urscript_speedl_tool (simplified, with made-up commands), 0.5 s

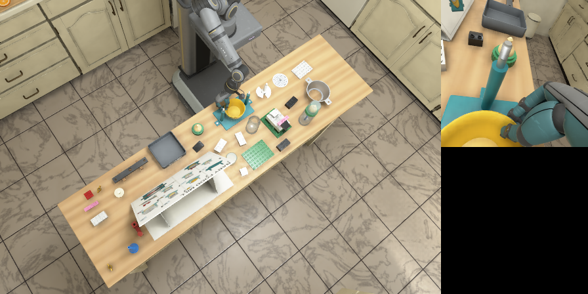R 118 1459 684, 26 92 -28, -96 24 -12, 0, tips 12 34 105, 17 45 105, 3 44 105. Base. Camera 1500, 6 95 32, 100 -7 0

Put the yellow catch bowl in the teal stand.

speedl(in_tool([0.000, 0.000, -0.003, 0.00, 0.00, 0.00]), a=5)
rq_move(240)
set_thumb([-0.001, -0.029, 0.008])
set_index([0.001, 0.020, 0.004])
set_middle([-0.001, 0.017, 0.005])
set_base([0.000, 0.000, 0.000])
